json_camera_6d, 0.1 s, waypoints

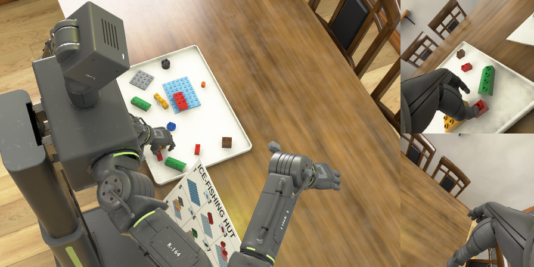R 261 119 1295, -4 48 88, 93 -30 20, 81, tips 13 -10 103, 18 89 104, 3 90 105, -11 90 102, -24 88 86. L -119 56 1772, -3 49 87, -93 30 -20, 18, tips 13 -18 105, 13 -60 105, 6 -36 62, -9 -34 56, -18 -33 50. Base. Camera 2377, 3 -48 -88
{"right": {"position": [0.261, 0.119, 1.295], "rotation": [-0.359, -0.824, 0.439, 0.933, -0.298, 0.203], "gripper": 0.081, "thumb": [0.013, -0.010, 0.103], "index": [0.018, 0.089, 0.104], "middle": [0.003, 0.090, 0.105], "ring": [-0.011, 0.090, 0.102], "little": [-0.024, 0.088, 0.086]}, "left": {"position": [-0.119, 0.056, 1.772], "rotation": [0.357, 0.821, -0.445, -0.934, 0.297, -0.200], "gripper": 0.018, "thumb": [0.013, -0.018, 0.105], "index": [0.013, -0.060, 0.105], "middle": [0.006, -0.036, 0.062], "ring": [-0.009, -0.034, 0.056], "little": [-0.018, -0.033, 0.050]}, "base": [0.000, 0.000, 0.000]}

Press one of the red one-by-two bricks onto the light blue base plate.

{"right": {"position": [0.261, 0.118, 1.295], "rotation": [-0.359, -0.823, 0.440, 0.933, -0.299, 0.202], "gripper": 0.081, "thumb": [0.013, -0.010, 0.103], "index": [0.018, 0.089, 0.104], "middle": [0.003, 0.090, 0.105], "ring": [-0.011, 0.090, 0.102], "little": [-0.024, 0.088, 0.086]}, "left": {"position": [-0.120, 0.054, 1.765], "rotation": [0.357, 0.824, -0.440, -0.934, 0.295, -0.203], "gripper": 0.018, "thumb": [0.013, -0.018, 0.104], "index": [0.013, -0.060, 0.105], "middle": [0.006, -0.036, 0.063], "ring": [-0.009, -0.033, 0.055], "little": [-0.018, -0.033, 0.051]}, "base": [0.000, 0.000, 0.000]}
